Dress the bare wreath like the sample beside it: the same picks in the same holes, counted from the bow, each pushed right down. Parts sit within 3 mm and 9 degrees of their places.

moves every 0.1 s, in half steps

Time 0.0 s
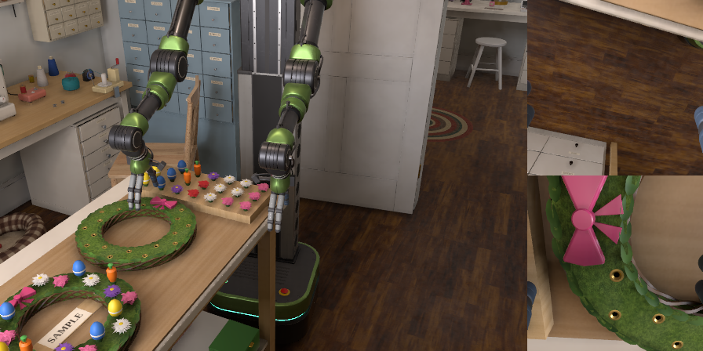C528 R405714618500600500473500404126t500425646i512574647m488574647e422627679 L511714588500600500527500596126t500575645i512426647m488426647e529627649

R502498503t500501500i500499500m500499500 L502498503
R502494496496496500500t500509500i500491500m500491500 L503496498496500500500
R505488485488490500500t500512500i500488500m500488500 L507492492490498503500
R508480474479480500500t500511499i500489499m500489499 L511486482482496505500
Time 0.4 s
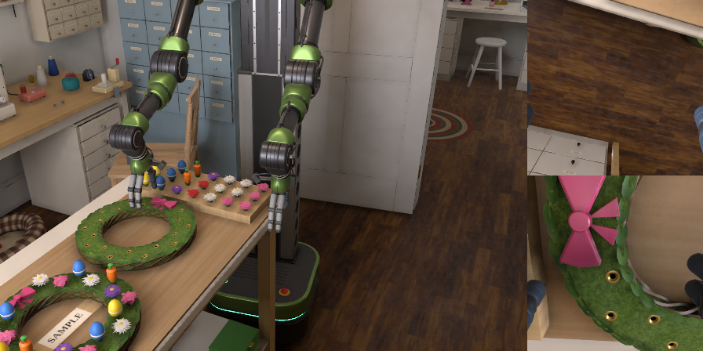C528 R405713617500600498474499403115t500433646i512565647m488565647e423628680 L512714587500600499527501596126t500575645i512426647m488426647e529628650

R516470468473472502500t500510499i500490499m500490499 L517480477476494507500
R521466467470464501500t500511500i500489500m500489500 L524472473472494507500
R527462471470458501500t500512500i500488500m500488500 L528466472467494507500
R530462476473454502500t500512500i500488500m500488500 L532458472467492507500
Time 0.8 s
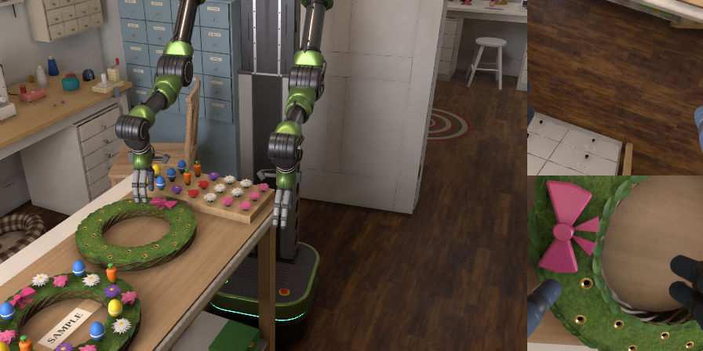C528 R408708611502598482494483402084t500449645i512550647m488550647e426633686 L515709582496598483523518596126t500575645i512426647m488426647e533634657

R535464480478452501500t500512500i500488500m500488500 L535452473467492507500
R536466486480450502500t500512500i500488500m500488500 L541446474466490505500
R536468491483450503500t500501500i500499500m500499500 L545442479466490505500
R537468497485448502500t500509499i500493499m500493499 L547438482466488505500
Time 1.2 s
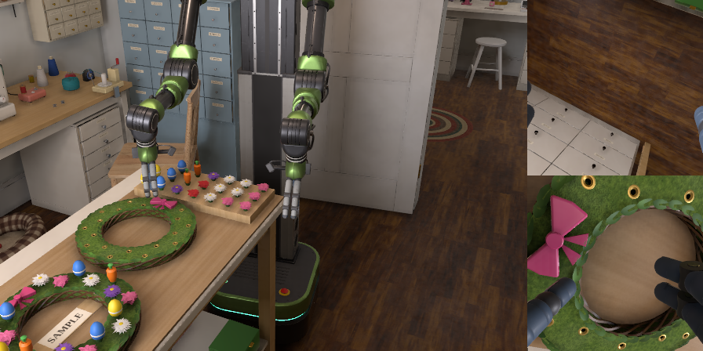C528 R413704608506596474517473405063t500459646i512540647m488540647e430638691 L520703578494594468518533593126t500575645i512426647m488426647e537640665

R537468504488448502500t500504500i500496500m500496500 L552434486466488505500
R539468508490448503500t500505500i500495500m500495500 L554430490468488505500
R538470510491448505500t500506499i500495500m500495500 L557426495468488505500
R535470512494448506500t500517496i500487498m500487498 L559426498469488502500
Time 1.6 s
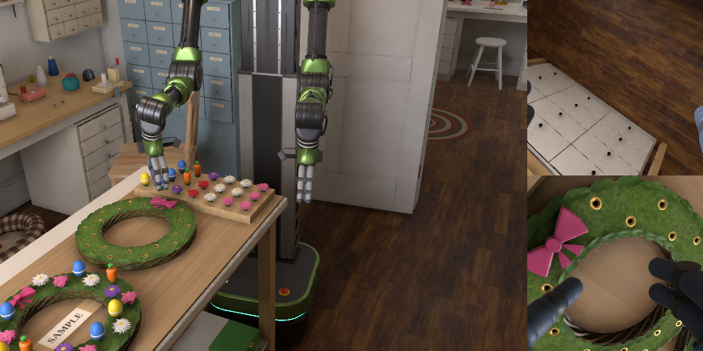C528 R419699608512595471542468415053t500465645i512535646m488535646e433641695 L528692575493587452511549587126t500575645i512426647m488426647e541645672

R535470517495448507500t500505500i500496500m500496500 L561426502469488502500
R532470519498448508500t500495502i500503501m500503501 L564428507470486501500
R532470523498448508500t500491502i500506501m500506501 L564428512470486501500
R530468524499448510500 L566430518473486502500
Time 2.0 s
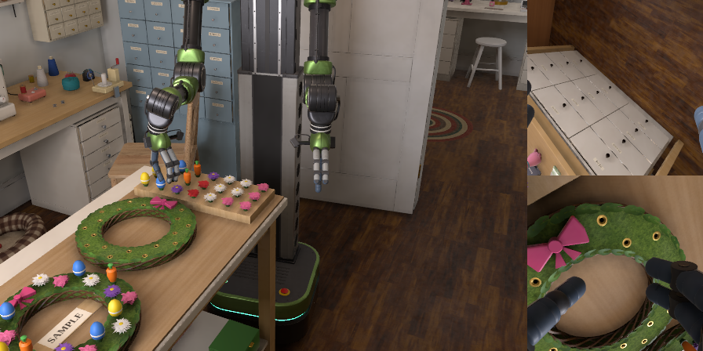C528 R425694611517595473568469433050t500466645i512533647m488533647e436644699 L539679575497577436504564577126t500575645i512426647m488426647e544648679

R528466525501448509500 L567432524473486502500
R528466528502448511500t500499500 L567436533475486501500
R524466530502448512500 L568440537477484500500
R521466532503448514500 L567446545478484499500
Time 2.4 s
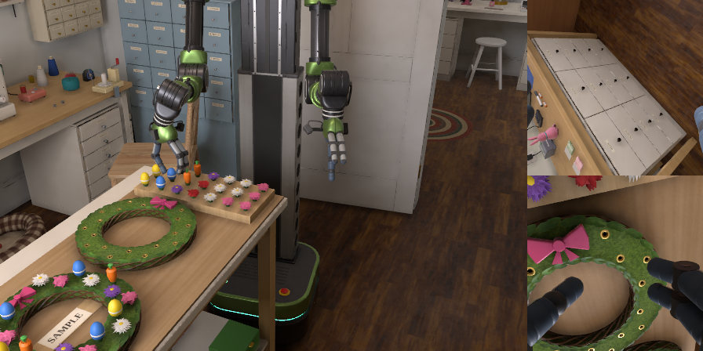C528 R429689614518596478583473452052t500465645i512534647m488534647e438646703 L548671578501569428499572569126t500575645i512426647m488426647e547651687

R519464533505448513500 L566452550480484498500
R515462535506450515500 L565458557482484497500
R514462536507450517500 L565464564485484497500
R512460537508450518500 L561470571487484498500
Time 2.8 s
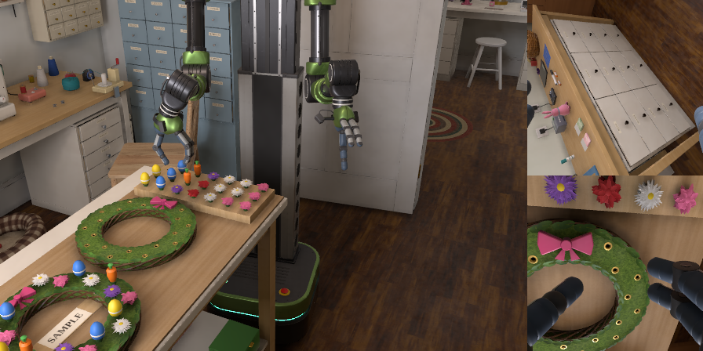C528 R432683620515598487596483479052t500465645i512534646m488534646e440647707 L560663587508561421494579561126t500575645i512426647m488426647e548653696

R507458537508450518500 L559478575489482497500
R507456540511452519500 L555484579490482499500
R502454540512452521500 L550490584492482498500
R500454537511456519500 L544494581495484499500
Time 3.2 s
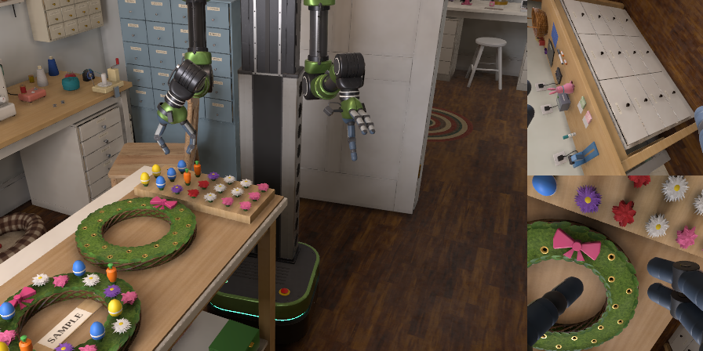C528 R433677626507600495600494504052t500465645i512534646m488534646e442648710 L569661599516557419489582556126t500575645i512426647m488426647e548654708

R498460533510462517500 L535496572497488499500
R498470524508474514500 L524498553499490498500
R499482514505484509500 L513498531500494500500
R500490507
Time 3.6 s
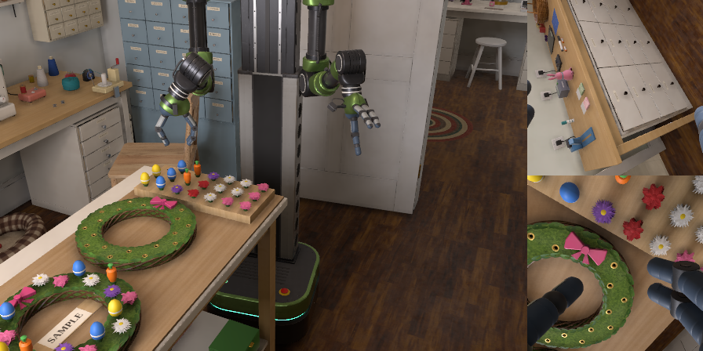C528 R433672629500600500598500518052t500465645i512534646m488534646e443649712 L573661607520556420486583555126t500575645i512426647m488426647e546654716

hold
hold
hold
hold
hold
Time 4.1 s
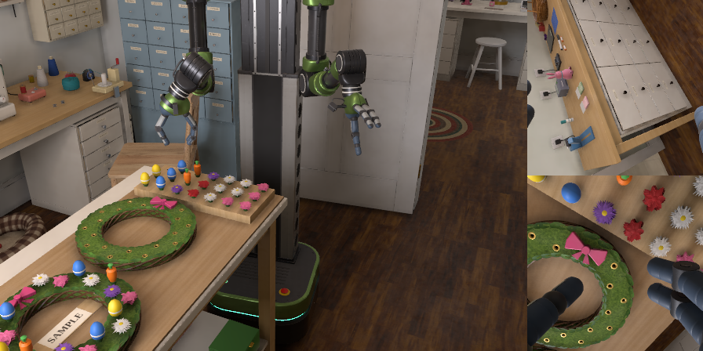C528 R433672629500600500598500519052t500465645i512534646m488534646e443649712 L573661607520556420486583555126t500575645i512426647m488426647e546654716

hold
R499498505 L499498505
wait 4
R499504503 L499502503
R499514503e501516497 L499514503e500516500
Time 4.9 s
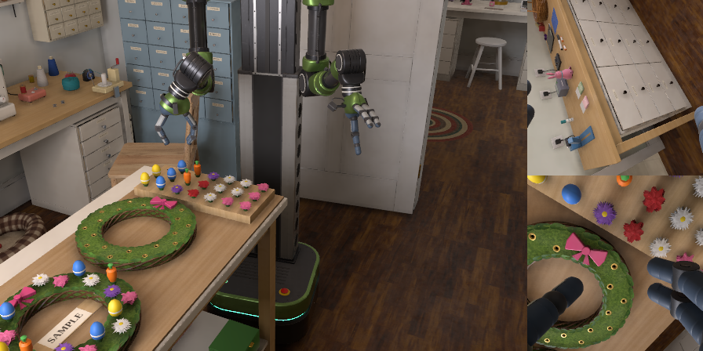C528 R432672630500600500598500519052t500465645i512534646m488534646e443649713 L573661607520556420486583555126t500575645i512426647m488426647e546654717

R499532503e501532497 L499532503e500534500
R499550503e499548498 L499550503e500550500
R499566503e499556503 L499564503e499556505
R500566500e501558502 L499564503e499558505
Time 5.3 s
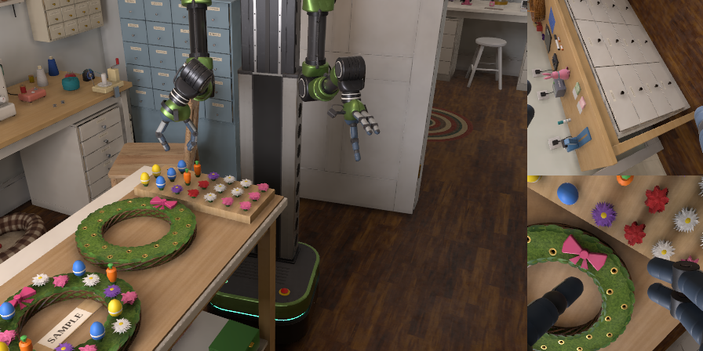C528 R432678630500600500598500519052t500465645i512534646m488534646e443655713 L573667607520556420486583555126t500575645i512426647m488426647e546660717

R499562503e500558500 L499562503e499558503
R499558503e500558500 L499558503e500558500
R499556503e499558498 L499556503e500558500
R499556503e499558498 L499554503e501558497
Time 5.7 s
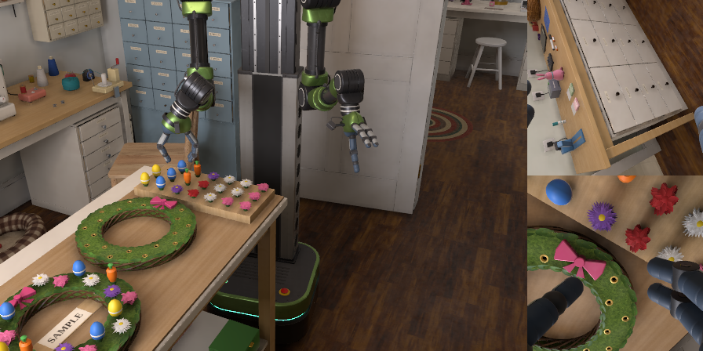C528 R432688630500600500598500519052t500465645i512534646m488534646e443664713 L573677607520556420486583555126t500575645i512426647m488426647e546669717

R499556503e499558498 L499556503e500558500
R499556503e501558497 L501556502e500558500
R499548503e500556496 L501548502e501558495
R499534503e500546493 L499532503e502548492
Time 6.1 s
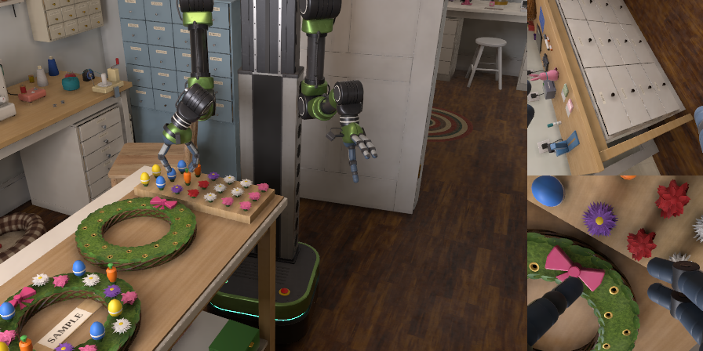C528 R432696630500600500598500519052t500465645i512534646m488534646e443673713 L573685607520556420486583555126t500575645i512426647m488426647e546678717

L499516503
hold
hold
hold
R502500503
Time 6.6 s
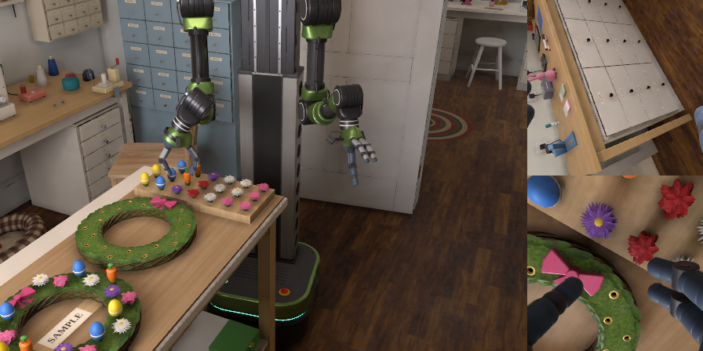C528 R432699630500600500598500519052t500465645i512534646m488534646e443677713 L573688607520556420486583555126t500575645i512426647m488426647e546682716

R513500511500494500500
R529498523500488500500
R553498541500478500500
R576498556500470500500
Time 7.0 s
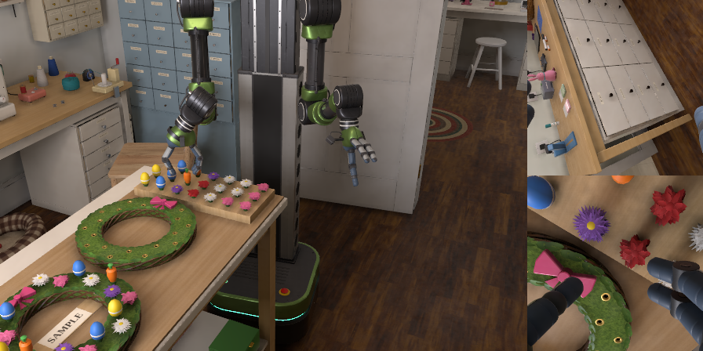C528 R436699632500600500597500524052t500465645i512534646m488534646e444677715 L573688607520556420486583555126t500575645i512426647m488426647e546682717

R588500565500466500500
R592500567499464498500
R589502567499464498500
R587504563499464498500
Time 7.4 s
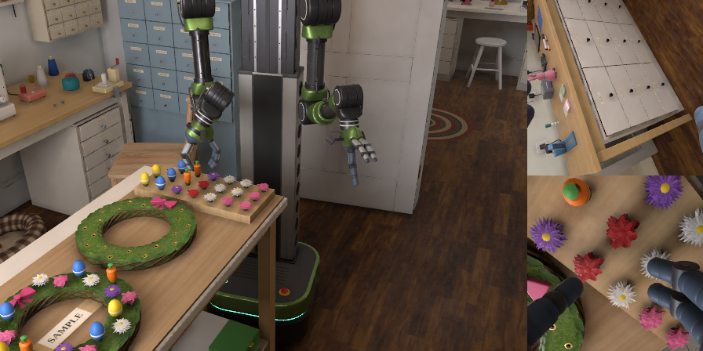C528 R450699642500600500591501541052t500465645i512534646m488534646e445680725 L573688607520556420486583555126t500575645i512426647m488426647e546682717

R591514566502462499500
R593522569502460499500
R582530563502464499500
R567532552500470500500
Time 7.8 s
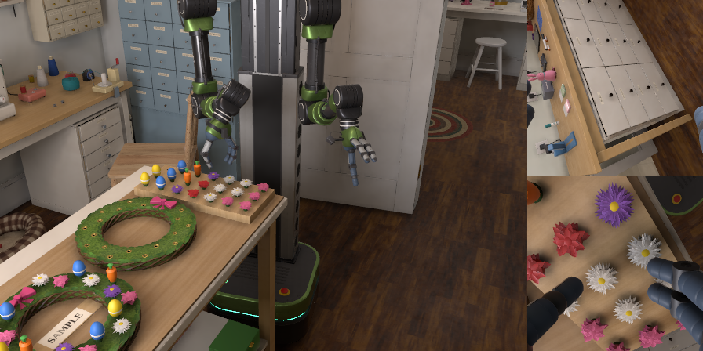C528 R464702651499600500581500559052t500465645i512534646m488534646e445681733 L573688607520556420486583555126t500575645i512426647m488426647e546682716

R542524533499480498500
hold
R507506508
R502502503
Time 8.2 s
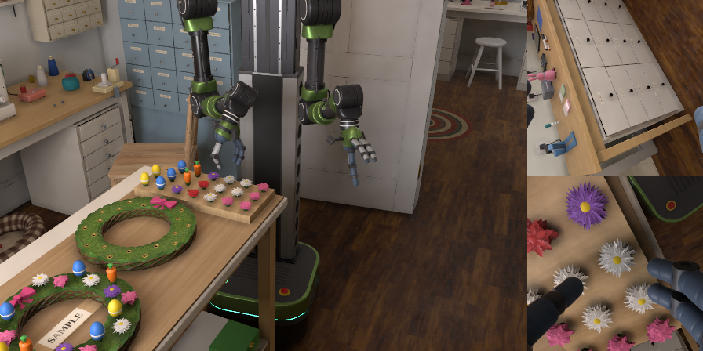C528 R469705655500600499575500566052t500465645i512534646m488534646e444681737 L573688607520556420486583555126t500575645i512426647m488426647e546682716

hold
hold
R499534503t500504500i500496500m500496500
R499566503503500501500t500505500i500495500m500495500
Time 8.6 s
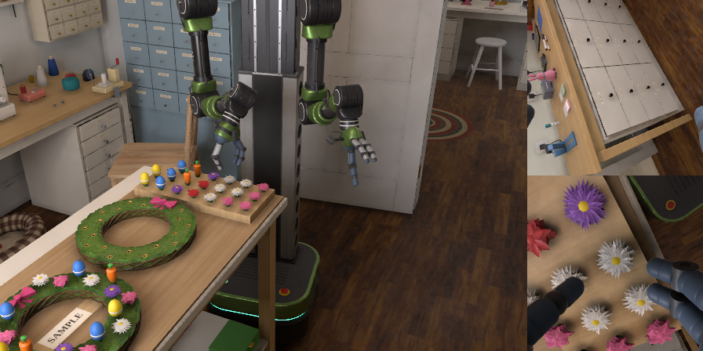C528 R470707655500600500575500566048t500467645i512532647m488532647e444681737 L573688607520556420486583555126t500575645i512426647m488426647e546682716

R499582503t500505500i500495500m500495500
R499576503t500505500i500495500m500495500
R499552503t500505500i500495500m500495500
Rt500505500i500495500m500495500
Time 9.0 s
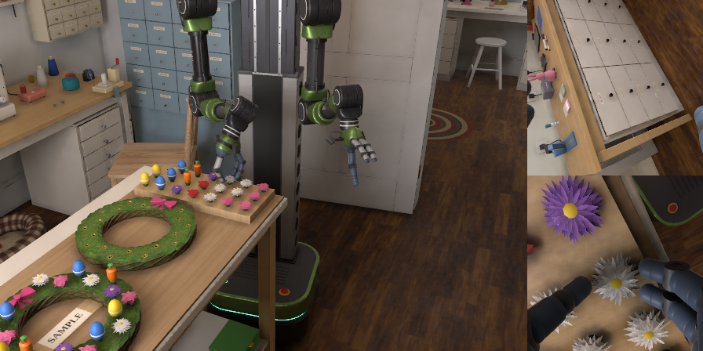C528 R469717655500600501575500566038t500472645i512527647m488527647e442682740 L573688607520556420486583555126t500575645i512426647m488426647e546682716

Rt500505500i500495500m500495500
R499502503t500505500i500495500m500495500
R499496503t500500501i500495500m500495500
R499488503t500503499i500498499m500498499
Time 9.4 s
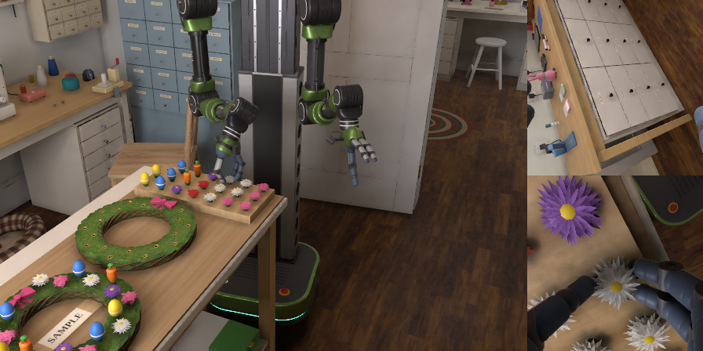C528 R469719655500600501575500566031t500475646i512523647m488523647e442682740 L573688607520556420486583555126t500575645i512426647m488426647e546682716

R499474503t500509497i500495498m500495498
R498462501t500514494i500492497m500492497
R500452500t500513495i500491497m500491497
R497448499i500490497m500490497
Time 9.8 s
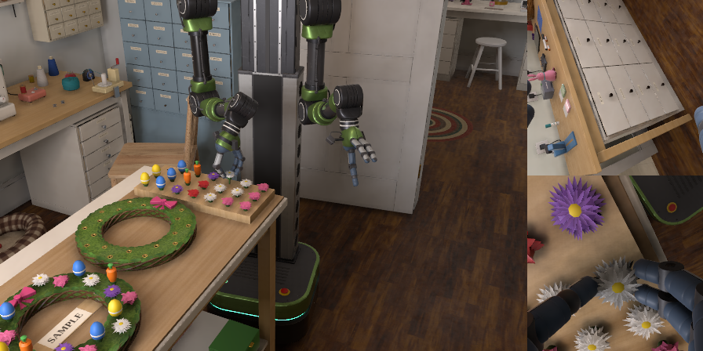C528 R469713655500600501575500566028t500478644i512523646m488523646e443682739 L573688607520556420486583555126t500575645i512426647m488426647e546682716

R480448489t500511497
R457452474
R428460454
R404470437
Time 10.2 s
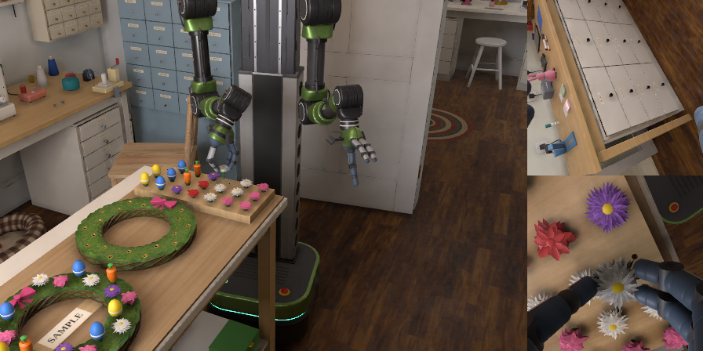C528 R463706651500600501575499566028t500478645i512523646m488523646e444681736 L573688607520556420486583555126t500575645i512426647m488426647e546682716

R387478427
R379486422
R376490421
R376494421
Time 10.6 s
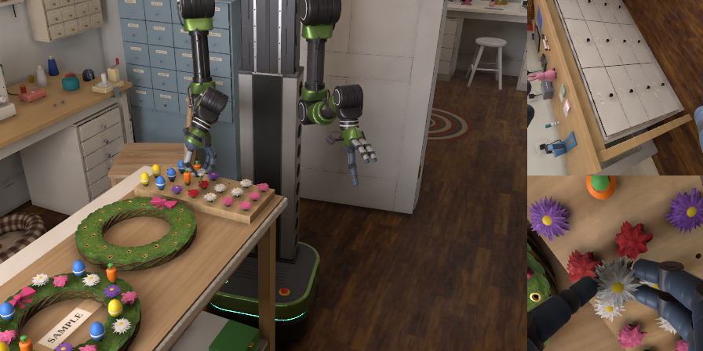C528 R445704638501600501575499566028t500478645i512523646m488523646e443681729 L573688607520556420486583555126t500575645i512426647m488426647e546682716

R376496421
R374498420
R374498420
R375498419
